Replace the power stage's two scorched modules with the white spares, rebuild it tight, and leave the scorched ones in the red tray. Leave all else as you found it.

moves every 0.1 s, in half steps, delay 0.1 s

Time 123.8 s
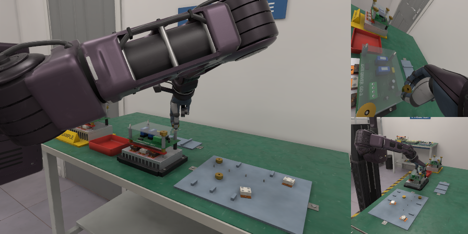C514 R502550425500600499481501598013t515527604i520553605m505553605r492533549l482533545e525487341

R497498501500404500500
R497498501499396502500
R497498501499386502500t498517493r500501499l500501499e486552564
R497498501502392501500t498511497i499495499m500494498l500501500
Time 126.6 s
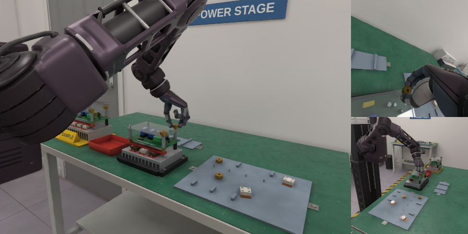C514 R502550425500600500594500534016t514525604i520553604m505553604r492533554l482533548e502472366

R500500500500374500500t500515495i499493498m499495497r500500498l500500498e609576402
R500498500500378500500t500516494i499491497m499493497r500500498l500500498
R500498500500388500500t500517493r500500498l500500498
R499498502500396500500t499518494i498490497m500493498r500500498
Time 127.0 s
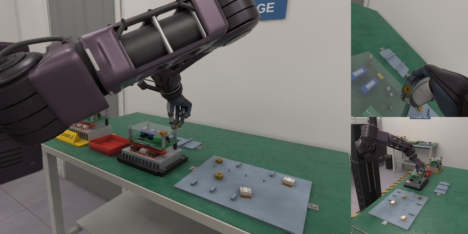C514 R502550425500600499539501592014t514526604i520554604m505552604r492533551l483533546e520481348

R500498500502404501500r499500498l500501498
R500498500502410501500
R499498502502412501500e520554493
R499500502502408501500m500492497r500501499l500501499
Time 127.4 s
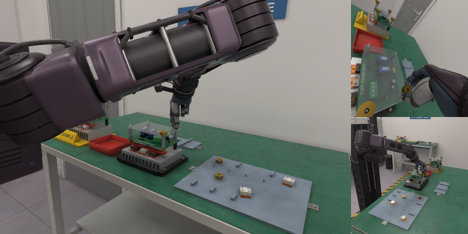C514 R502550425501600499478501597014t513527604i519554605m505553604r491533549l482534544e525488341

R499498502502400501500
R499498502502394501500e498560547
R497500501500384500500
R497498501502404501500t499517494r500501499l500501500
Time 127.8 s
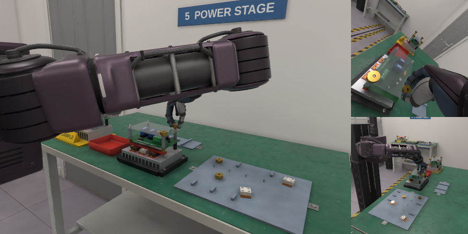C514 R502550425501600500427501569014t513527604i519554605m505552605r492534548l482534543e527500345

R497498501501446503500
R497498498500482500500
hold
Rt498511496i500493498m500496498r500501499
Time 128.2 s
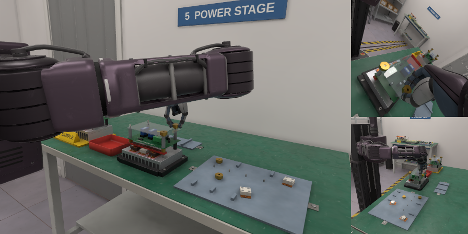C514 R502550425500600500405499531014t512526604i519553605m505552605r492535547l482535543e524505354

R497500501t499509497i500495498r500501500
R497500501500498500500t500503499i500498499m500498499
R497498501500504500500t501499500i499501500m500501500r500499500
R497498501500544500500t501497500i499504500m500503500e514486464
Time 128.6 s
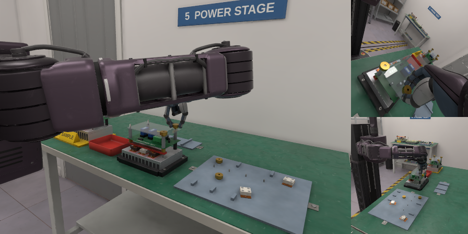C514 R502550425500600500405500531016t512525604i520554604m505553605r492536547l482535543e524505354

R500500500499588497500t500497500i499504500m500504500
R499498497501612498500e520450426
R497498498503612499500t500498500i500500501r500500501l500500501e503426444
R496498500502604501500i500499500
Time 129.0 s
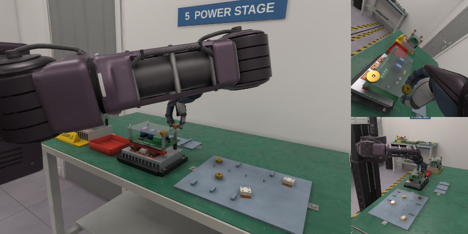C514 R502550425501600500436501577023t512522604i519558605m505557605r492535547l482535543e527500345

R495496501501590503500i501500500m500501500r500500502l500498502
R496496500501582503500r500499505l500499502e473430503
R497498498499584502500l501498503e483464509
R497500501500590500500r500500502l500500502e498506515
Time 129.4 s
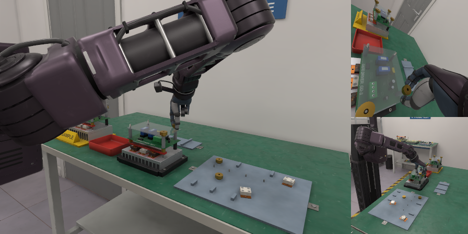C514 R502550424500600499492501600024t512521604i520557605m505558605r492534551l481534545e524484342

R498498503503598499500i500501500r500500502e499522530
R500498504503608499500l500500501
R498498503503618499500r500500503l501499503e455476576
R496498502500622500500e423444591
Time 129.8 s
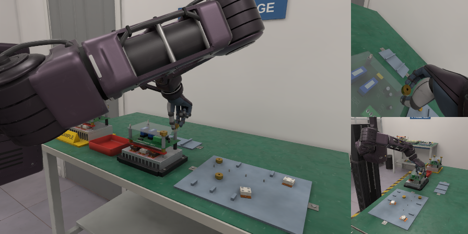C514 R502550425500600500548500588025t512521604i520558605m505558605r492534553l482534547e522485347

R497498501498624499500t501504500i500496500m500496500e394424597
R498496499498626499500e387438593
R498496499501616498500t500504500e405470578
R498498499501578498500t500499500i500496500m501497500
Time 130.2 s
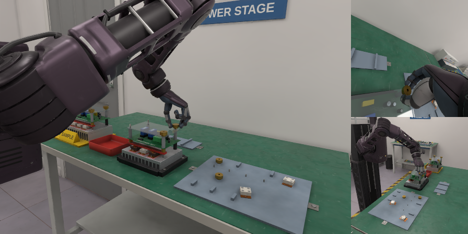C514 R502550425500600500597501525020t512523604i520556605m505555605r492534555l482533550e505474365

R500498500500526500500t500502499i500501500m501500500
R500500500500458500500t501510497i499497499m500497499r500500498l500500499e513488478
R498500499500408500500t502515496i499495498m499495498l500500498
R497500498498382499500t501512497i500496499m499496498r500500497e578510423
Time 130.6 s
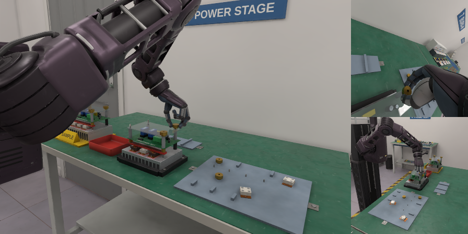C514 R502550425500600501599500510016t513524604i519553604m505553604r492534554l482533549e499472369

R499498497500376500500t500512496i500497499m500496498l501500498e609550406
R501498498500374500500t499513496i499495499m500494498r500500498l501500498e610572400
R501498498500376500500t499514495i499494498m500493497r500500498
R500498500500386500500t498516494i499493498m500492497r500500498l500500498
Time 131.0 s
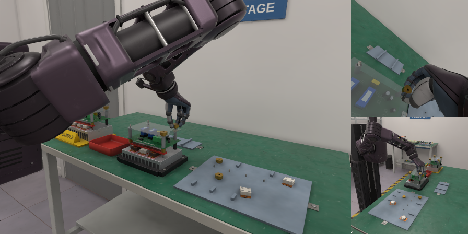C514 R501550425500600499560500580014t515526604i520553604m505553604r492534552l483533547e516479353

R500498500500394500500m500493497r500500498
R500500500502402501500t497517494i499492498m500491497r500500498l500500498
R500498500502408501500r500500498l500501498e520532477
R502498501502412501500
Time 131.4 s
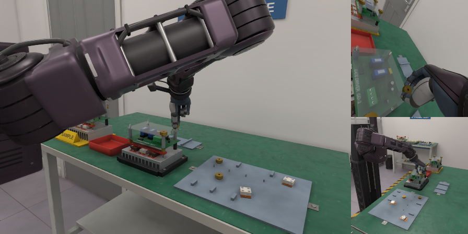C514 R501550425500600499502501600013t514527603i520552605m505553604r492534550l482533545e524485342

R502500501502408501500
R502500501502402501500r499501499l500501499
R502500501502394501500e500562544
R499500502500386500500
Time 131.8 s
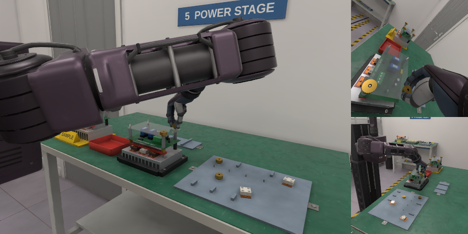C514 R502550425501600499437501578013t514527604i520552605m505553605r492534548l482534543e528497342

R499498502502396501500t498510497i499495498m500494497
R499498502501432503500t500502500i500499500m500499500
R499498502502488501500t500498500i500502500m500502500
R498500499501552498500t500497500i500504500m500504500e516484461
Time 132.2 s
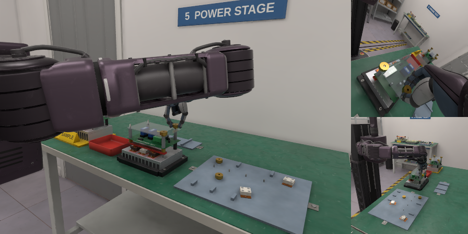C514 R502550425500600500406500533015t514526604i520553605m505554605r491535548l482535543e524505354

R498500499501598498500t499497500
R498498499500614500500e516444430
R497498501502612501500e498422452
R495498501502600501500
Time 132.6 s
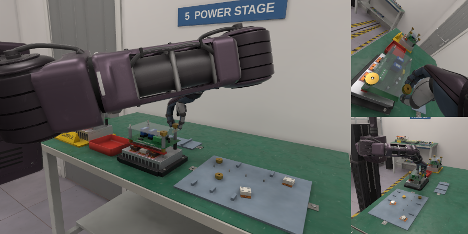C514 R502550425501600500441501581022t514523604i520557605m505557605r491535548l482535543e527499344

R496496500501588503500
R496496500501582503500t499499500i500501500m500501500r501499502l501498502e474438505
R498498499499586502500r500499505l500499504e487476511
R497500501500592500500t499498500e499514521
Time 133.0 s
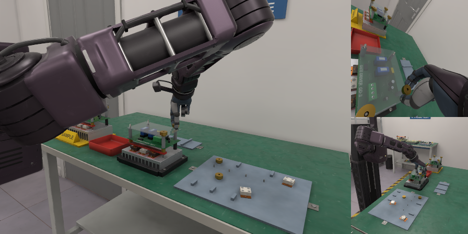C514 R502550425500600499489501599023t514522604i520557605m505558605r492534548l482534543e523483342

R499498502503600499500l500500502
R498498503503612499500r500500502l500500501
R496498502501620498500l500500501e450472580
R496500502500624500500i500501500r500500502l500500501e422450593
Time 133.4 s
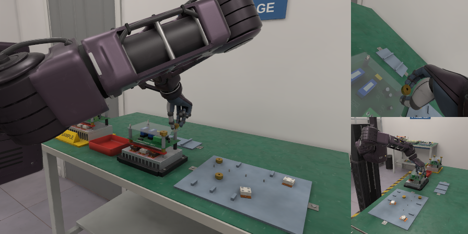C514 R502550425500600500561500579025t513521604i520558605m505558605r492533553l482533547e521484348

R497498501500624500500t500504500i500496500m500496500r500500502l501499503e393432595
R500498500500624500500i500496500e389446590
R498496499499604497500t500504500m500495500e407470571
R497498501499564497500t500499500m500498500
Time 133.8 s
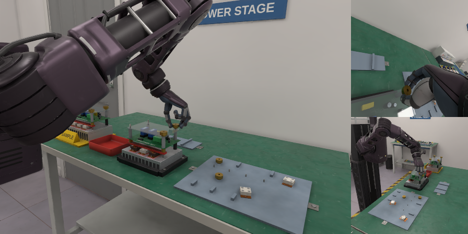C514 R502550425500600500600500509019t513523604i520555605m505555605r492533555l482532550e504474366

R497498501500506500500t501504499m500499499l500501500
R500498500500442500500t501511497i499496499m500497498r500500498l500500498
R501498498500398500500
R498498496500378500500t501508498i499498499r500500497l501500498e588518417
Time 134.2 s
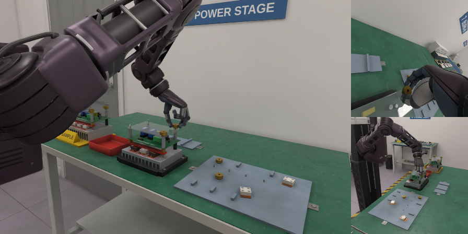C514 R502550425500600500599500516016t513524604i520553605m505553604r492533554l482533549e499472368

R498498499499374502500t500510497i500497499m500497499l501501498e610554405
R500498500500374500500t499511497i499495499m500496499r500500498
R500498500502380501500t499512496i499493498m500494498r500500498l500500498e578564411
R498498499500388500500t498515495i499493498r500500498l500500498
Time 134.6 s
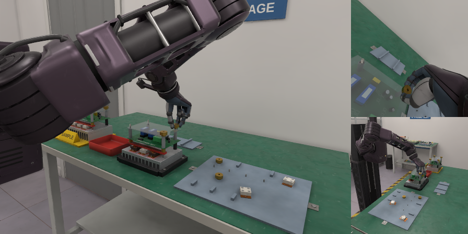C514 R502550425500600499563501578015t514525604i520553605m505552604r492533552l483533547e517479352

R498500499500396500500t499517494i499492497m500493497r500500498
R498498499502404501500r500500498l500500498
R500498500502410501500t498515494r500501498l500501498
R500498500502412501500e517550494
